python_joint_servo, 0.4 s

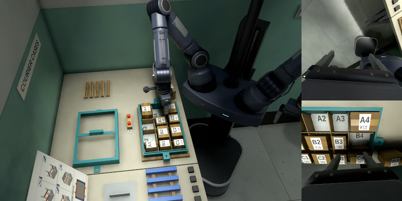R joints 39 22 42 126 -44 49 80, 337 -229 127, -4 5 -100, -70 -71 -1, 72. L joints -17 -14 -21 113 -26 80 1, 288 332 311, 0 0 -100, 0 -100 0, 110. Torso joints 577. Base. Camera 1108 196 1135, -56 -37 -74, -55 84 0
right.servo_j([0.687, 0.389, 0.738, 2.207, -0.773, 0.859, 1.389])
right.gripper.move(0.072)
left.servo_j([-0.302, -0.249, -0.373, 1.971, -0.447, 1.400, 0.015])
left.gripper.move(0.110)
torso.move(0.577)
base.move(0.000, 0.000, 0.000)

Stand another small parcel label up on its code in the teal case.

right.servo_j([1.091, 0.058, 0.720, 2.422, -0.506, 0.723, 0.753])
